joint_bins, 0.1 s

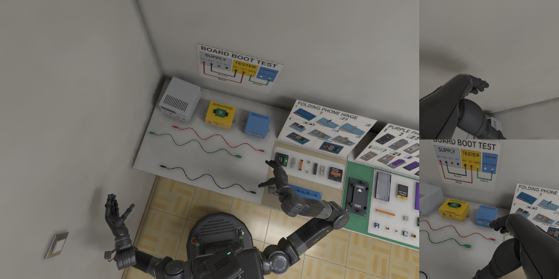R joints 110 65 -52 126 -97 100 -83, 431 -237 309, 25 44 -86, 87 -50 0, 96, tips 15 -12 123, 21 106 124, 4 106 125, -13 107 122, -28 104 102. L joints 35 53 43 142 54 -94 128, 398 400 386, 89 -45 11, -46 -85 25, 96, tips 15 12 123, 21 -106 124, 4 -106 125, -13 -107 122, -28 -104 102. Torso joints 183. Base. Camera 337 38 1416, 26 -4 -97, -15 -99 0

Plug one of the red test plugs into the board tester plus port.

128 128 128 128 128 128 128 255 128 128 128 128 128 128 128 128 128 128 128 128 128 128 128 128 128 128 128 128 128 128 255 128 128 128 128 128 128 128 128 128 128 128 128 128 128 128 128 132 119 141
